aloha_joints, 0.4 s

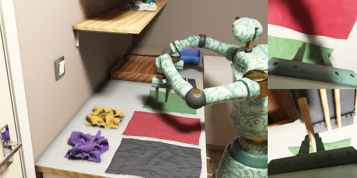R joints 115 43 -95 106 132 -110 7, 522 -197 73, 0 -1 -100, -100 -1 0, 18. L joints 94 30 -66 92 135 -140 20, 563 154 79, 0 0 -100, 100 -5 0, 40. Torso joints 194. Base. Camera 466 1579 740, 16 -91 -39, -98 -19 3
[1.649, 0.517, -1.148, 1.604, 2.355, -2.447, 0.355, 0.36, 2.001, 0.759, -1.651, 1.842, 2.303, -1.916, 0.117, 0.16, 0.194, 0.000, 0.000, 0.000]

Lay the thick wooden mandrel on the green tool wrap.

[1.649, 0.517, -1.148, 1.605, 2.355, -2.447, 0.355, 0.36, 2.009, 0.489, -1.665, 1.690, 2.300, -1.870, 0.258, 0.13, 0.194, 0.000, 0.000, 0.000]
